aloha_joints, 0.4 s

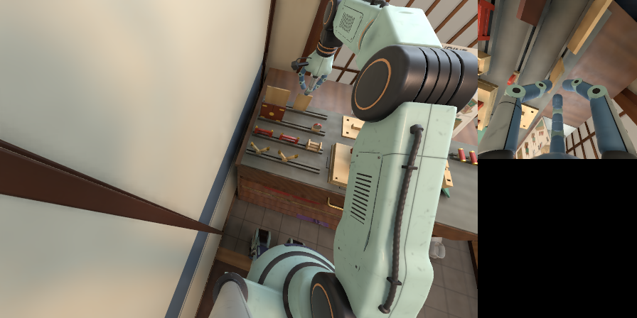R joints -12 45 55 -2 73 13, 623 128 139, 0 0 -100, 100 -1 0, 20, tips 0 -18 146, 16 9 146, -15 9 147. Torso joints 276. Base. Camera 30 228 641, 40 12 -91, 30 -95 0
[-0.204, 0.782, 0.958, -0.033, 1.268, 0.221, 0.14, 0.000, -0.018, 0.146, 0.016, 0.009, 0.146, -0.015, 0.009, 0.147, 0.276, 0.000, 0.000, 0.000]

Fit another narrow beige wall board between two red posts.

[-0.202, 0.789, 0.989, -0.032, 1.229, 0.222, 0.20, 0.000, -0.022, 0.146, 0.019, 0.011, 0.146, -0.019, 0.011, 0.147, 0.276, 0.000, 0.000, 0.000]
